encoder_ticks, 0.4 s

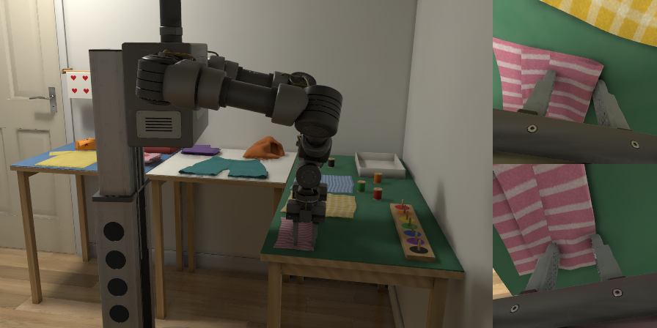R joints 82 8 -121 96 -58 -11 -84, 442 -91 774, -1 0 -100, 99 -15 -1, 40. L joints 82 9 -119 91 -59 -9 73, 471 94 774, 0 0 -100, 99 -15 0, 47. Torso joints 765. Base. Camera 315 -1356 1332, -3 97 -25, 100 4 1
2984,2142,666,3145,1384,1928,1087,40,2976,2149,691,3081,1373,1948,2878,47,765,0,0,2048

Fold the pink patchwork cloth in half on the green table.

2980,2144,664,3154,1387,1914,1092,33,2971,2154,691,3091,1376,1938,2881,32,765,0,0,2048
